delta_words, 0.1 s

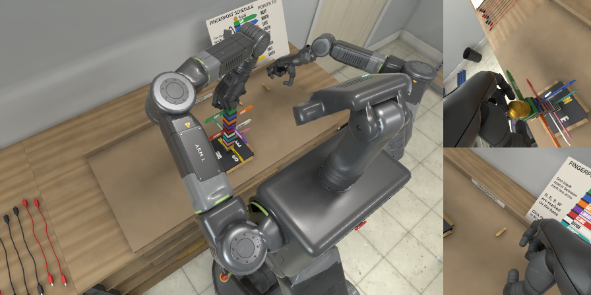R 234 826 833, -18 95 -25, -82 0 58, 25, tips 16 19 106, 16 75 108, 6 43 74, -10 40 66, -21 39 60. L 38 693 606, 22 97 7, 80 -23 56, 23, tips 17 -20 106, 17 -73 108, 7 -44 74, -10 -40 66, -22 -39 59. Base. Camera 1004, 1 85 53, 100 -1 0

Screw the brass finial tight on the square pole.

R right 0 tipaway 0 open 1t500499500i500500500m500500500r500500500l500500499 L right 0 tipaway 0 close 7t501495500i501505500m500500500r500500500l500500499 B500500500
